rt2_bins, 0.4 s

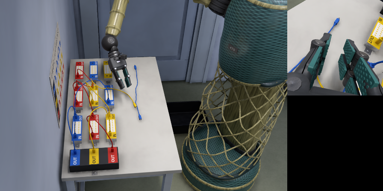R 657 -265 98, 10 78 -62, 99 -13 0, 26. Camera 1385 810 1219, -46 -58 -68, -81 59 4

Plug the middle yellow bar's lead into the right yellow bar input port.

0 132 146 112 168 121 89 196
